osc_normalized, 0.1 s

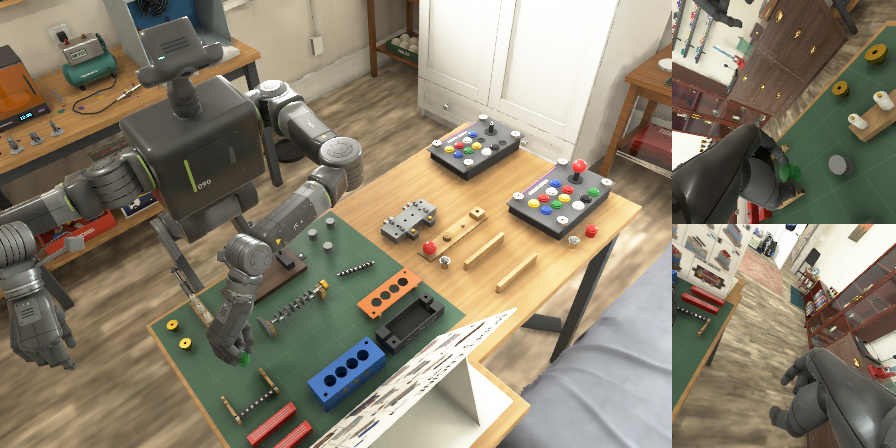R 371 -461 992, 0 0 -100, 95 -30 0, 19, tips 14 23 124, 15 71 126, 6 43 74, -10 41 66, -22 39 60. L 499 -212 859, 29 2 -96, -6 100 0, 12, tips 15 -27 124, 15 -64 126, 7 -44 68, -10 -40 61, -21 -40 55. Base. Camera 1085 -321 1735, -59 39 -70, 63 77 -10

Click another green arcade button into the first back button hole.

[0.000, 0.000, 0.000, 0.000, 0.000, 0.000, 0.61, 0.000, 0.000, 0.000, 0.000, 0.000, 0.000, 0.000, 0.000, 0.000, 0.000, 0.000, 0.000, 0.000, 0.000, 0.000, -0.006, 0.099, 0.069, 0.000, 0.001, 0.041, 1.00, 0.000, 0.000, 0.000, 0.000, 0.000, 0.000, 0.000, 0.000, 0.000, 0.000, 0.000, 0.000, 0.000, 0.000, 0.000, 0.000, 0.000, 0.000]
